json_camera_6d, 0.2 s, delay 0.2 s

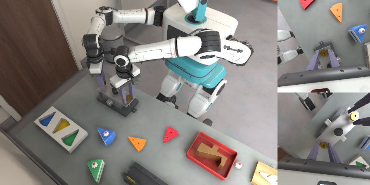R -183 -45 997, 4 63 78, 1 78 -63, 36. L -51 25 935, 4 63 78, -75 53 -39, 36. Camera 832, -5 -63 -78
{"right": {"position": [-0.183, -0.045, 0.997], "rotation": [0.999, -0.039, -0.024, 0.015, 0.778, -0.628], "gripper": 0.036}, "left": {"position": [-0.051, 0.025, 0.935], "rotation": [0.655, 0.573, -0.492, -0.754, 0.530, -0.388], "gripper": 0.036}}

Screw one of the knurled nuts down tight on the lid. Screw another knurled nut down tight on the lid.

{"right": {"position": [-0.183, -0.044, 0.998], "rotation": [0.964, 0.178, -0.197, -0.262, 0.760, -0.595], "gripper": 0.000}, "left": {"position": [-0.051, 0.025, 0.934], "rotation": [0.415, 0.699, -0.583, -0.909, 0.350, -0.227], "gripper": 0.000}}
